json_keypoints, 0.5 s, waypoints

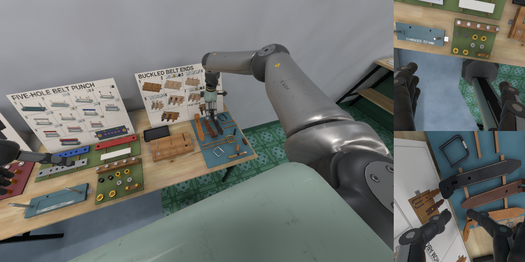R 660 -328 106, -3 2 -100, -96 27 4, 23, tips 0 -22 144, 23 103 129, 0 19 147, -23 97 134. L 399 338 347, 0 0 -100, 0 -100 0, 126, tips 0 76 145, 23 -74 147, 0 -74 147, -23 -74 147. Base. Head -22 54. Camera 123 -27 708, 54 -22 -81, -37 -93 0
{"right": {"points": [664.2, -329.8, 225.9, 681.3, -333.5, 105.2, 639.6, -321.6, 106.8], "thumb": [0.0, -22.2, 144.5], "index": [23.0, 102.6, 129.2], "middle": [0.0, 18.8, 146.6], "ring": [-23.0, 97.1, 134.0]}, "left": {"points": [399.9, 338.4, 466.6, 399.5, 265.4, 346.6, 399.5, 411.5, 346.6], "thumb": [0.0, 75.7, 144.9], "index": [23.0, -74.0, 146.6], "middle": [0.0, -74.0, 146.6], "ring": [-23.0, -74.0, 146.6]}, "base": [0.0, 0.0, 0.000], "head": [-0.384, 0.943]}

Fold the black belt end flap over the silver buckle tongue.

{"right": {"points": [680.9, -366.0, 220.1, 699.2, -367.9, 99.5, 655.1, -363.8, 100.9], "thumb": [0.0, -21.9, 144.6], "index": [23.0, 102.5, 129.2], "middle": [0.0, 20.2, 147.0], "ring": [-23.0, 99.1, 132.0]}, "left": {"points": [399.9, 338.5, 466.7, 399.6, 265.6, 346.6, 399.6, 411.7, 346.8]}, "head": [-0.381, 0.944]}
